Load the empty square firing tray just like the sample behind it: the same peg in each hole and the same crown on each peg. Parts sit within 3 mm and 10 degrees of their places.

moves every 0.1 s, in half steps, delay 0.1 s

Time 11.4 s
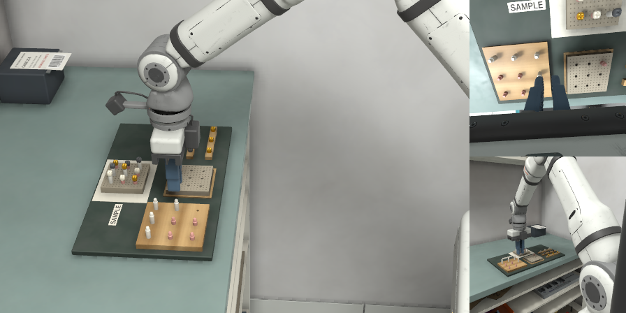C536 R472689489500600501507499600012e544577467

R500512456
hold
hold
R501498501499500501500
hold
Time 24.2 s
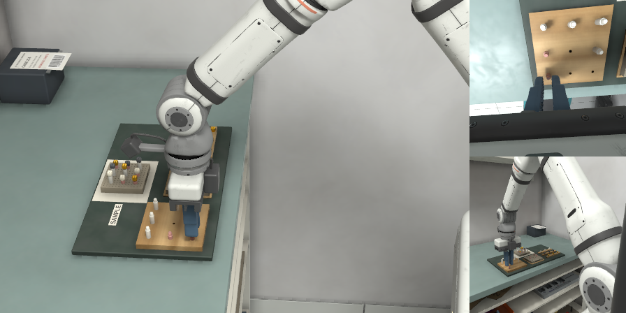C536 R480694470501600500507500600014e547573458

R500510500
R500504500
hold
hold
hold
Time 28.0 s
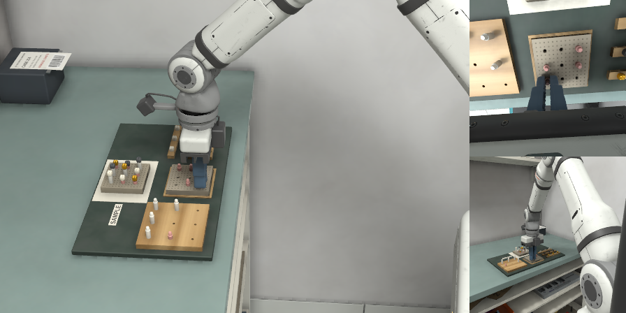C536 R482697504500600500507500600007e546578475

hold
R500502500501500501505
hold
R500502500500500500500
hold
hold
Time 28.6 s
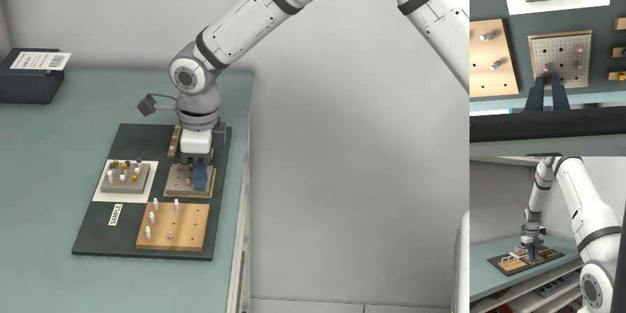C536 R482697504500600500507500600012e546578475

hold
R500476500
R498454496
R494454475
R486470451
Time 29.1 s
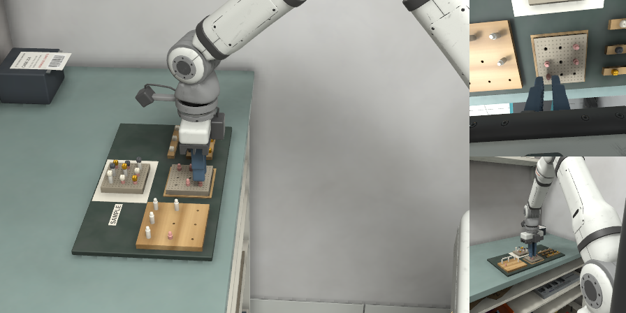C536 R482691503500600500507500600012e548576474

R476484429
R473492415
R471498408
R470504409
R473512417
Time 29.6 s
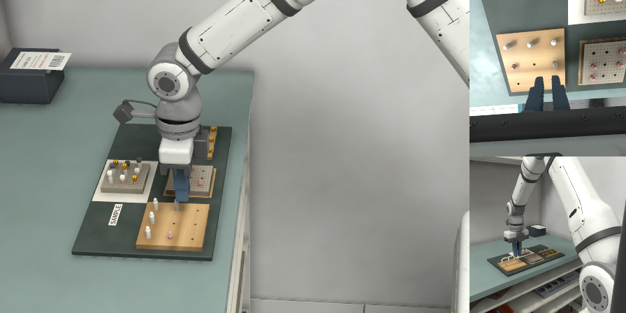C536 R475688482500600501507499600012e547574465

R478516430
R487512458
hold
hold
hold
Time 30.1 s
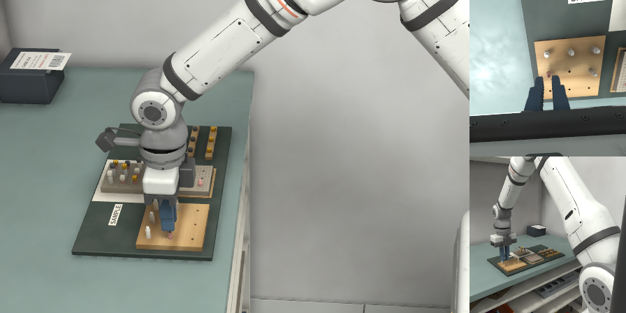C536 R471691470500600501507499600012e543575458

R501518501500500500505
R502534504
R500534503
R500522500
R500510500
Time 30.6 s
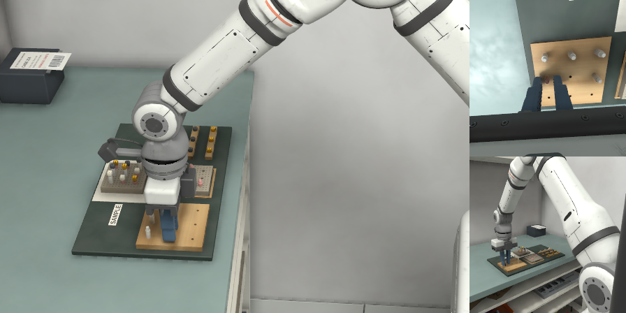C536 R471697471500600500507500600017e541578459

hold
hold
hold
R500500500500500500490
hold
hold
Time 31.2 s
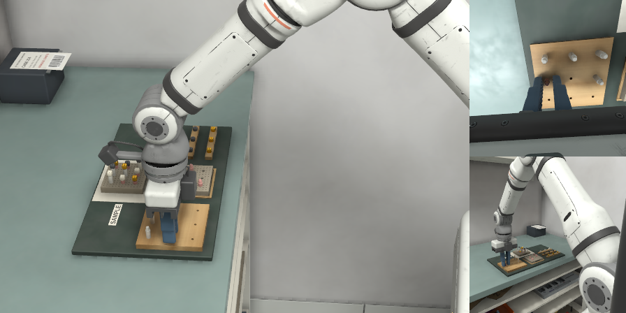C536 R471698471500600500507500600010e540578459

hold
hold
R501500501500500500497
hold
hold
R501476501
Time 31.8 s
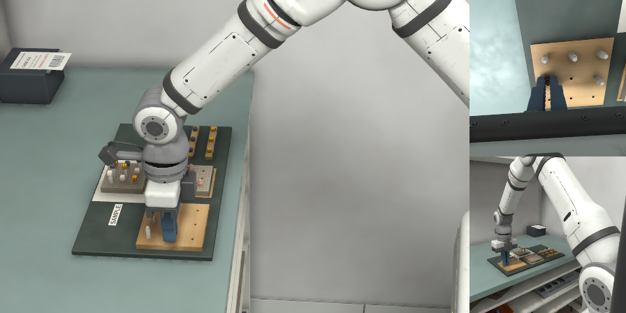C536 R471698471500600500507500600007e540578459

R502454504
R506452520
R513466539
R516480562
R522490576
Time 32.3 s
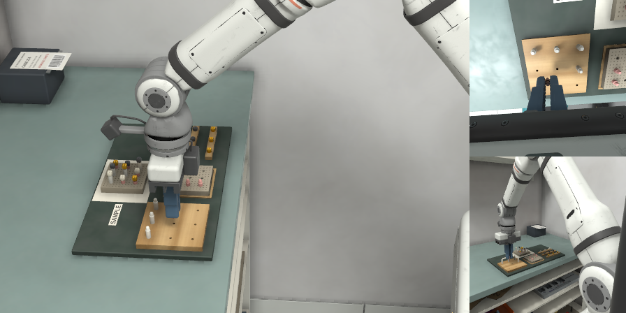C536 R472688477500600500507500600007e545574460

R524496580
R524498580
R523502581
R524506580
R522516573
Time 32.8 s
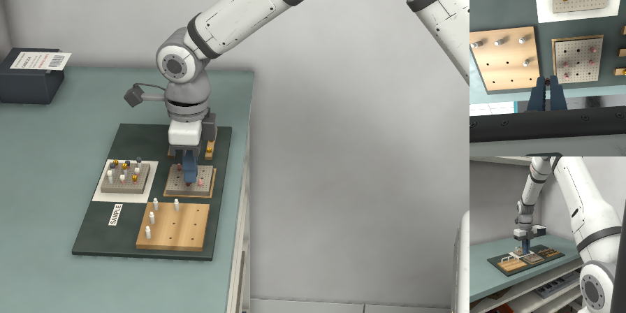C536 R479688499500600500507500600007e548574470

R518522560
R510522536
R505516515
R502508504
hold
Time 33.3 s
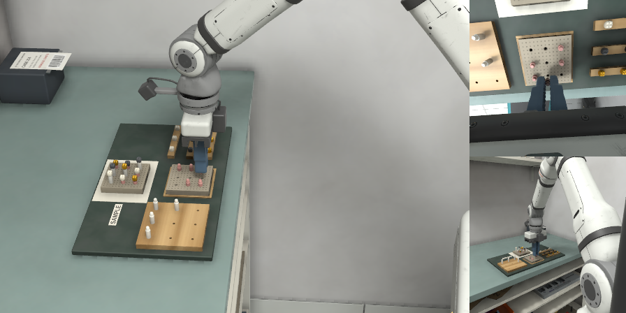C536 R482693510500600500507500600007e548577477

R500500500
hold
R500500500
R500504500
R500510500
R500514500
R500514500
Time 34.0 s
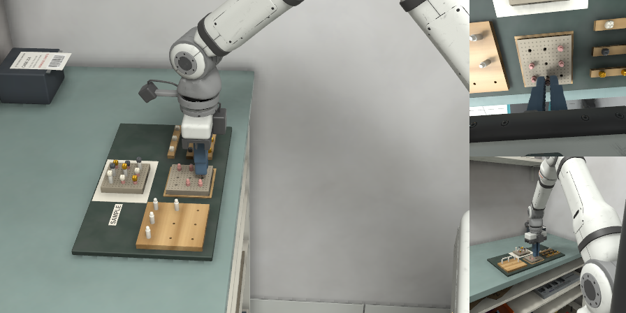C536 R482694510500600500507500600007e547577478

R500512500
R500510500
R501508499
hold
hold
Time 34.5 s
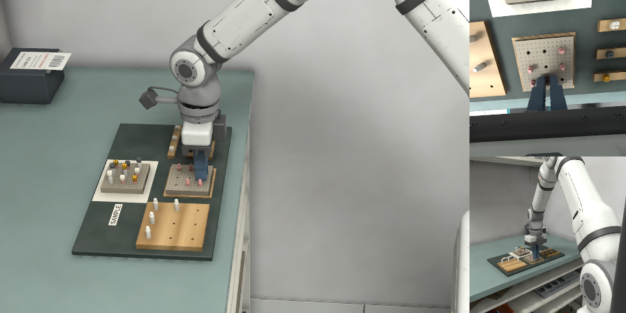C536 R482697510500600500507500600007e546579478

hold
R500502500500500500505
hold
hold
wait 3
R500476500
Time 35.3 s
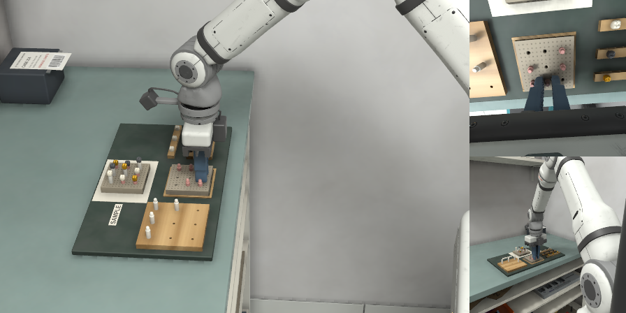C536 R482697510500600500507500600012e546579478

R500454497
R492454479
R480468457
R468486435
R465496423
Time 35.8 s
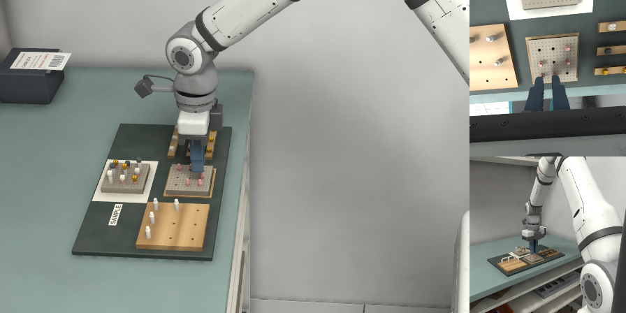C536 R480689505500600500507500600012e549575474

R466508425
R471516437
R485512464
R495504487
hold
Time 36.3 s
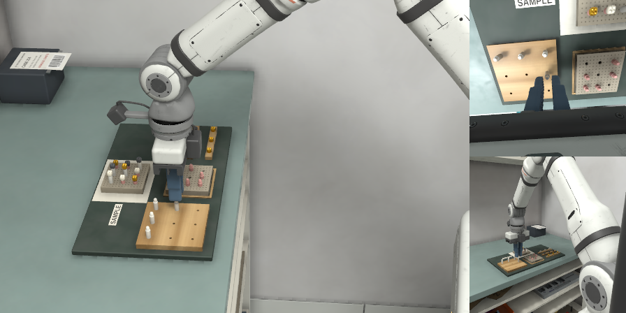C536 R472691488500600501507499600012e544577467

hold
R501512501500500500505
R503522503
R500524503
R500516500
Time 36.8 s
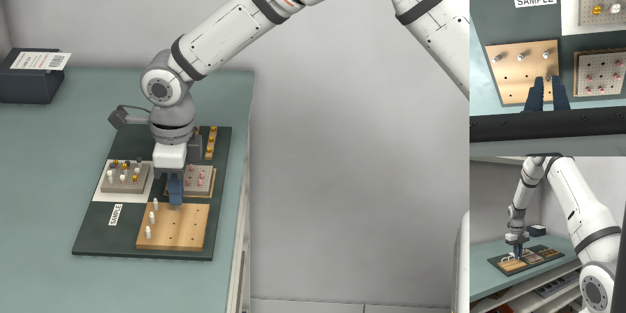C536 R473693488500600500507500600017e543578467

R500508500
hold
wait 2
R501500499500500500490
hold
hold
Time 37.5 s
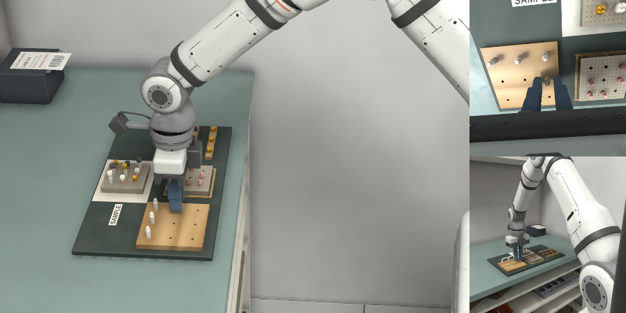C536 R472696488500600500507500600017e542579467

hold
hold
hold
R501498501500500500497
hold
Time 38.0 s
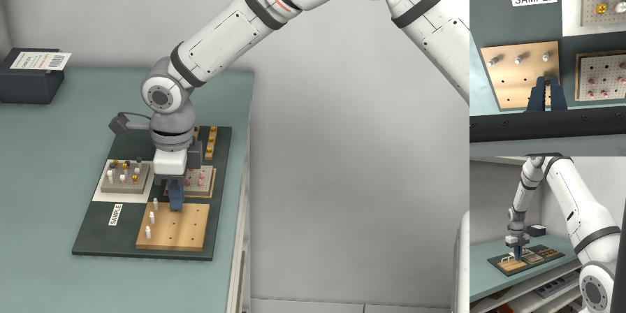C536 R472696488500600500507500600007e542579467

R500500500
R500500500
hold
R500486500
R500464500
R500454508
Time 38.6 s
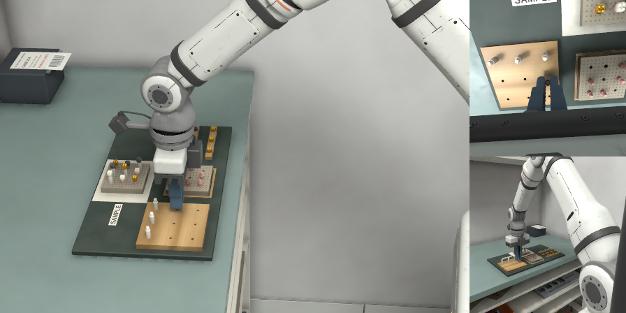C536 R472695488500600500507500600007e542578467

R499460524
R497474541
R493488554
R493504557
R496520554
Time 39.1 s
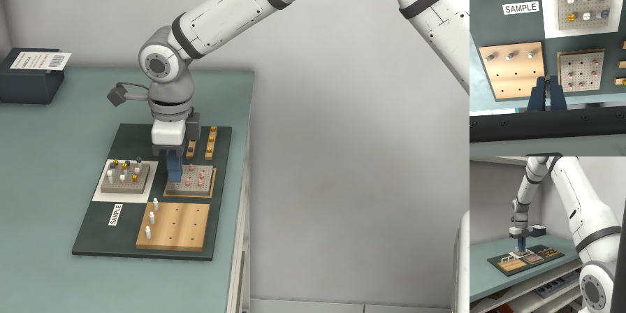C536 R472686496500600500507500600007e545577470

R496524540
R498520520500500500500
R499512507
hold
R501500501
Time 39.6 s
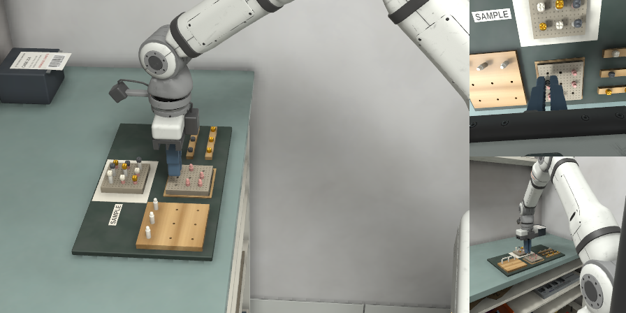C536 R471691505500600500507500600007e542581475

hold
hold
R500506500
R500510500
R501512499
R501512499
